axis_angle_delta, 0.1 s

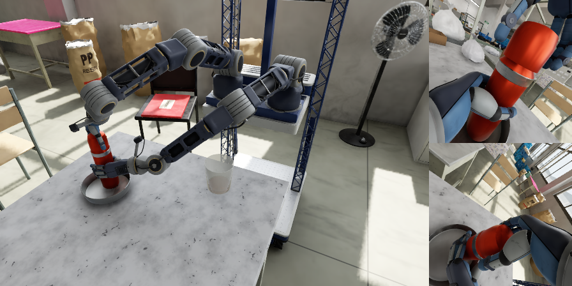R 806 -351 199, 0 1 -100, -36 -93 -1, 75, tips 13 -5 104, 17 83 105, 4 82 105, -10 80 102. L 800 -363 101, -24 -95 -21, -97 25 0, 50, tips 12 -11 104, 17 -77 107, 4 -70 106, -11 -73 103. Camera 1279 317 690, -74 -36 -57, -43 90 -1

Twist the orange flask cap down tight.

right position: 0.0 0.0 0.1; rotation: -0.03 0.06 1.00 4.1; gripper: 7.1; thumb: 0.0 0.3 0.1; index: 0.0 -0.2 0.0; middle: 0.0 -0.1 0.0; ring: 0.0 0.0 0.0
left position: 0.0 0.0 0.0; rotation: 0.35 -0.91 -0.24 0.1; gripper: 3.5; thumb: 0.2 -3.7 -1.1; index: 0.0 1.3 0.1; middle: 0.0 1.6 -0.3; ring: 0.0 0.5 0.0
